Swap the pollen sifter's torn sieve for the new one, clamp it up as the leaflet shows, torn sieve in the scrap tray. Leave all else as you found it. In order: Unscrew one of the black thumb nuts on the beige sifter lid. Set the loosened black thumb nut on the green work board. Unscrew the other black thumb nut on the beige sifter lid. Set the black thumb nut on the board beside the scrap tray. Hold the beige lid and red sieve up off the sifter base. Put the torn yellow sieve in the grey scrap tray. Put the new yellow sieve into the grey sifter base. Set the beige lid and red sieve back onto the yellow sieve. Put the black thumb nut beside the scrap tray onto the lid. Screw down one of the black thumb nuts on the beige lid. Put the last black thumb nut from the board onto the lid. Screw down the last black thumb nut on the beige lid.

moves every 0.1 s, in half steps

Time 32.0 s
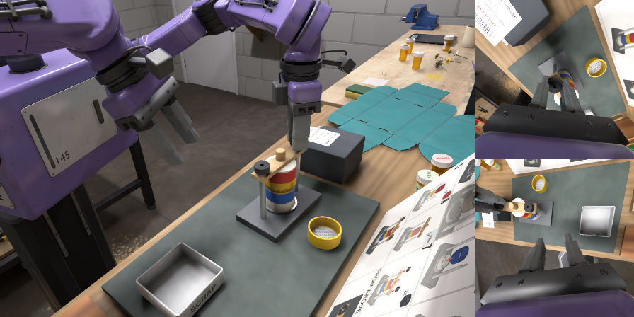C532 R477563357542591505459523412040e390506300 L525578384500600500521500402026e486526458

L500500500500352500500
L500500500500352500500
L500500500502354500500e473462483
L500500500500354502500
L500500500500354502500
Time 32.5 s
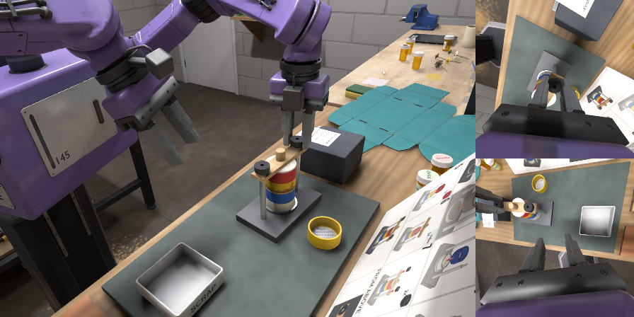C532 R477563357542591505459523412040e390506300 L525578384500600500595500467026e481518455

L500500500500352502500
L500500500502352500500e467466473
L500500500502352502500
L500500500502352502500
L500500500500352502500
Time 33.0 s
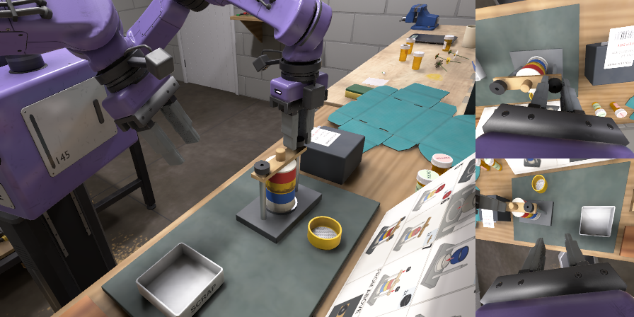C532 R477563357542591505459523412040e389506300 L525578384500600500577500564026e474511450

L500500500500352500500
L500500500500354500500e465480465
L502500500500354500500
L502500500500354500500
L502500500500352500500
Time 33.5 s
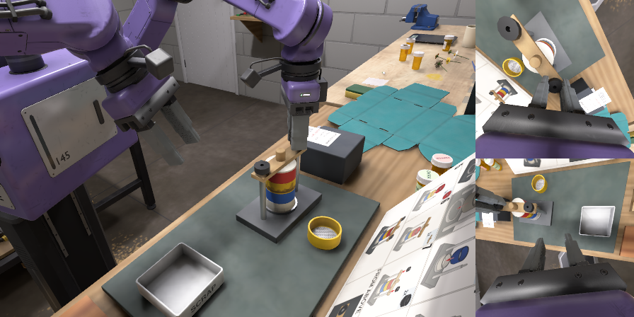C532 R477563357542591505459523412040e389507300 L525578384500600500485500599026e467506442

L502500500500352500500
L502500500500352500500e470492463
L502500500500352500500
L502498500500352500500
L502498500500354500500
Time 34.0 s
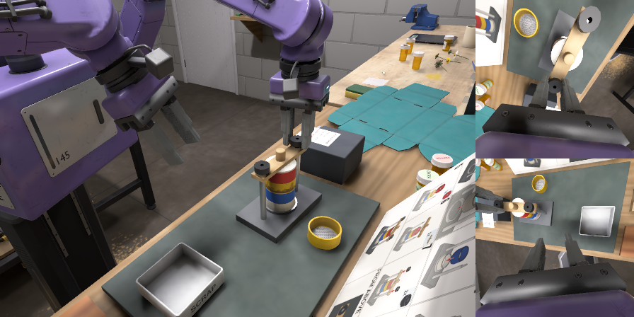C532 R477563357542591505459523412040e389507300 L525578384500600499408500538026e460505434

L500498502502354500500
L500498502502360500500
L500498502500398500500
L500498502500442500500
hold
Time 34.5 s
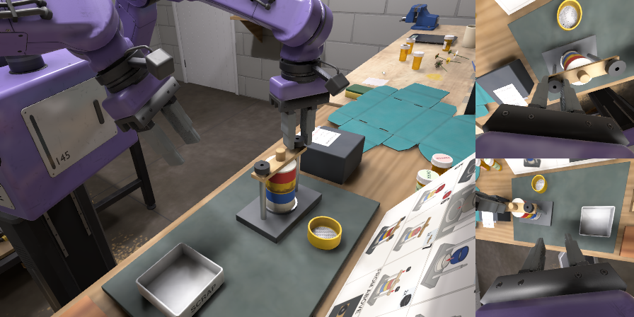C532 R477563357542591505459523412040e389507300 L525578384500600500406500465026e455505428

hold
hold
hold
L500498500500500500510
L500498500500500500509
L500500500
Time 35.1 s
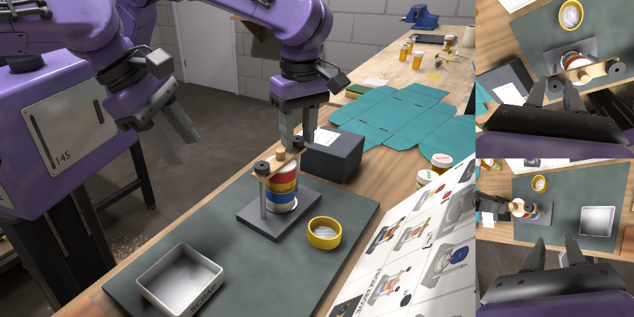C532 R477563357542591505459523412040e389507300 L525578384500600500407500464035e455505428

hold
L500502500500524500500
L500500500500566500500
L500500500500606500500
L500500502500630500500
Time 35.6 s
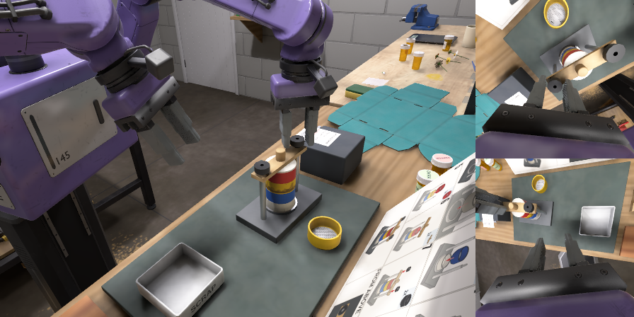C532 R477563357542591505459523412040e389507300 L525578384500600500400500500035e456505430

L500500500500638500500
L500500500500640500500
L500500500500642500500e534502541
L500500500500642500500
L500500502500642500500
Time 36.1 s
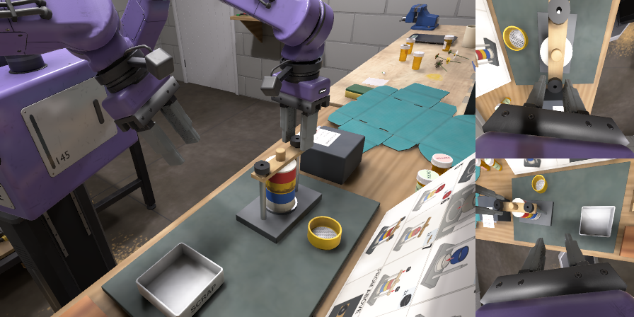C532 R477563357542591505459524412040e389506300 L525578384500600500444500583035e462505437

L500500500500640500500
L500500500500640500500
L500498500500640500500e536516540
L500500500500640500500
L500498500500640500500
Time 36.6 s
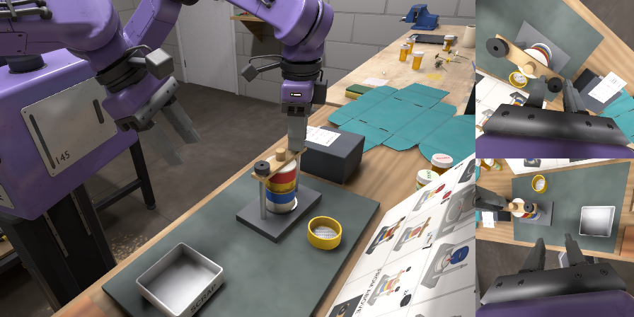C532 R477563357542591505459524412040e389506300 L525578384500600500537500593035e469507445

L500500502500642500500
L500500500500642500500e535528535
L500500500500642500500
L500500500498640500500
L500500500498640500500
